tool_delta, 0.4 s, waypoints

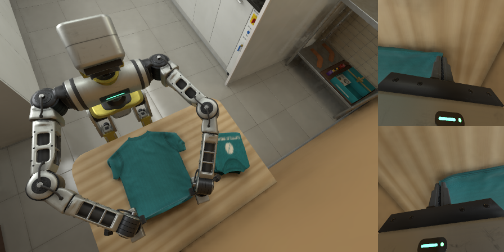R -109 919 -60, 2 100 -3, -46 4 89, 3. L 151 917 71, 2 100 -4, 30 -4 -95, 3. Base. Camera 1768, 11 91 41, 99 -12 0

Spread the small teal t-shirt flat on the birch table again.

R501493524496500500502 L502508524505499498497 B500500500
